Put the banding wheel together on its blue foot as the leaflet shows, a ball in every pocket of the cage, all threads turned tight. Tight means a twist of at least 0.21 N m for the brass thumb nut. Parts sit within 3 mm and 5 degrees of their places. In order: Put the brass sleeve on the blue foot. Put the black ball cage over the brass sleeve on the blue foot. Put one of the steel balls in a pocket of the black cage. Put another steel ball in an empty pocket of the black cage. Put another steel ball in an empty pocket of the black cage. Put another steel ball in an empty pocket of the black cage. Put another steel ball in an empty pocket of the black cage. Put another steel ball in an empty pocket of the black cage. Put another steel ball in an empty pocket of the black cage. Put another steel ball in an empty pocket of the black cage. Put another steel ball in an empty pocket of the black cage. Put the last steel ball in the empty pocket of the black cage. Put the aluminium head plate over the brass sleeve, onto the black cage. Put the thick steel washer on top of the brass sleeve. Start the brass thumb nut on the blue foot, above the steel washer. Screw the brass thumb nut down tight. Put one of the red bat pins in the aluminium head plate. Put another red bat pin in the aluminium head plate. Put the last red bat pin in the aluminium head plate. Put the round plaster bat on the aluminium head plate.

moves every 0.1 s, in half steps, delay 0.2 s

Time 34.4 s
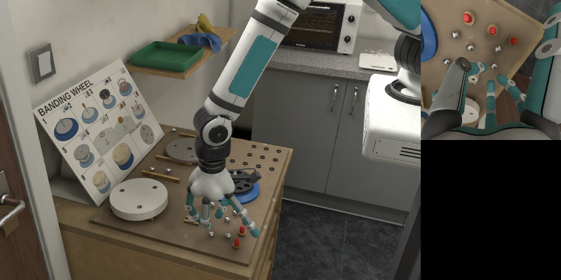C530 R504658433500600500423500436027t500476646i613464629m512516646r488516646l390464632e558510449

R506536491t500501499i501500499m500500501r500501500l499500499
R503532497t500499501i499500500m501502501r499502501l500500499
R501526501t500494504i502499498m503504503r497504503l497499497
R503518503t500500502m499499501r500499502l497499497
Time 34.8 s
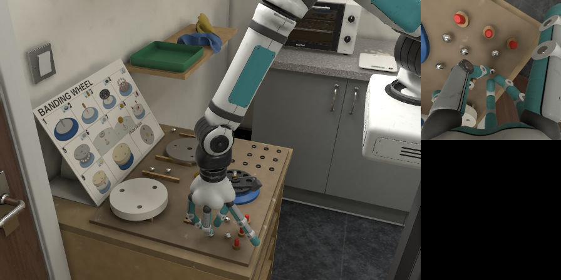C530 R505664432500600500423500436014t500484643i611464631m509512644r491512643l390464632e556514447

Rt500503501m499498501
R504500501t500504500m498497500r502497500
Rt500505500m497496500r503496500
Rt500504500
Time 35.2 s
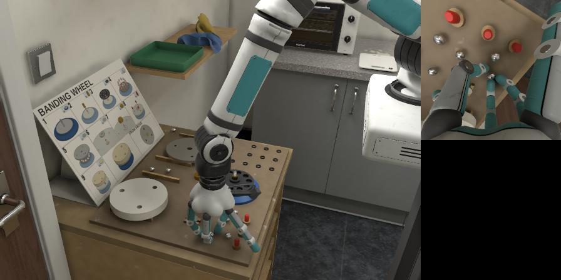C530 R505668432500600500423500436019t500482646i613463629m510514646r489514646l390464632e554517447

Rt500504500m497496500r503497500
Rt500501499m499499499r501499499
Rt500504497i498501502m498497497r502497497l499500499
Ri496502504l502501502
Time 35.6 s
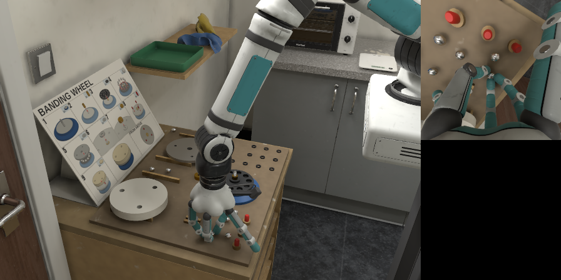C530 R505668432500600500423500436013t500485647i613463629m508511647r491511647l390464632e554517447

Ri494502505m498497498r502497498l503501503
R501500501i495502505m498497499l503501503
R501498501i496501504r502497499l503501502
R501482501i495501504
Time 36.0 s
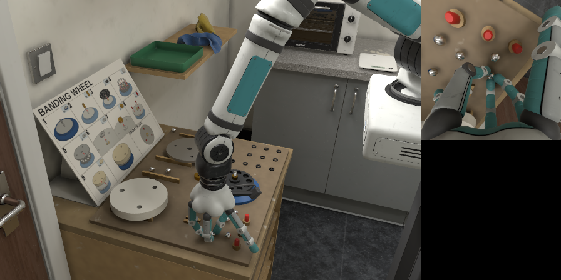C530 R505668432500600500423500436012t500485646i607465634m508511646r492511646l393465634e554517447

R503464506i498501502l501500500
R512450528
R524446556
R530460582
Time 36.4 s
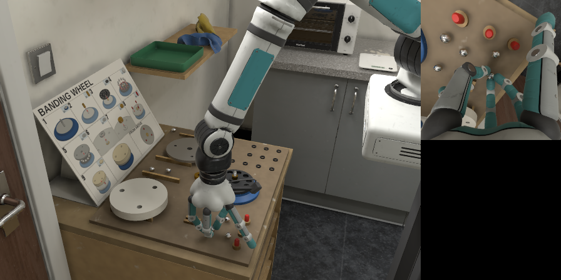C530 R505664433500600500423500436012t500485646i604466637m508511646r491511646l399467639e555515447

R534480597
R537494603
R536498601
R533500593
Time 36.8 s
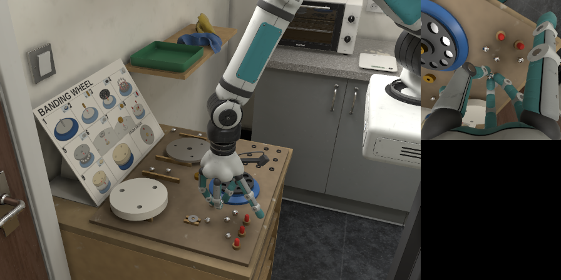C530 R512657454500600500423500436012t500485646i604467637m508511646r491511646l400468640e561504460

R530502579t500503499m498498499r502498499l496499497
R519512546t500501500m499499500r501499500l499500499
R506522514t500499500m501500500r500501500l499500500
R503516500m501501500
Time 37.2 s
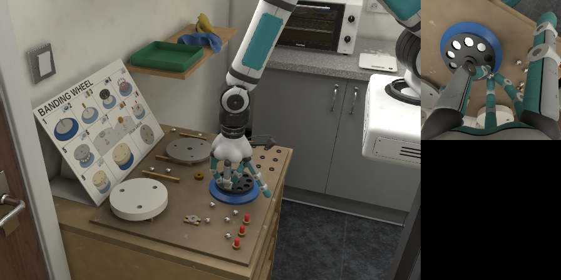C530 R518658470500600500423500437013t500485646i604467637m508511647r491511647l401468640e561503470

Rt500499499r499501499
R501498501m501501500
Rt500497500i501500499m502503500r497503500
Ri505498496m502503500l493498495
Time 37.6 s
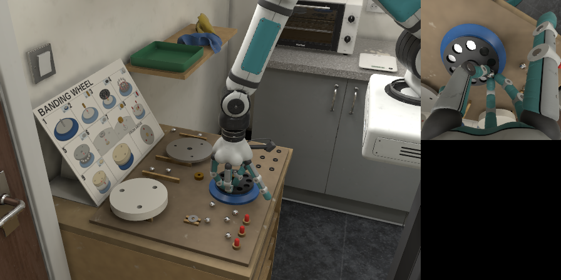C530 R518661470500600500423500436015t500484646i604467637m509512647r491512646l400468640e560505470

Ri506498494l491497493
Ri506498494
Ri505498496l495498495
R503496500m500501500l496498496
